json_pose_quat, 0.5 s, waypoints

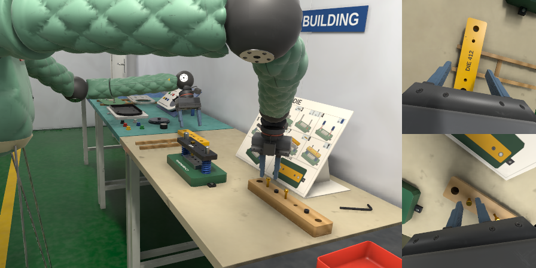R 799 -284 932, 7 6 -100, 67 -74 0, 30. L 839 337 940, -1 -41 -91, -100 3 0, 80. Base. Camera 141 -1060 1315, 46 85 -26, 88 -46 4
{"right": {"position": [0.799, -0.284, 0.932], "rotation": [0.016, -0.932, -0.358, -0.043], "gripper": 0.030}, "left": {"position": [0.839, 0.337, 0.940], "rotation": [0.151, 0.681, -0.701, 0.147], "gripper": 0.080}, "base": [0.000, 0.000, 0.000]}

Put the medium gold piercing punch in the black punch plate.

{"right": {"position": [0.799, -0.283, 0.924], "rotation": [0.014, -0.931, -0.363, -0.041]}, "base": [0.000, 0.000, -0.001]}
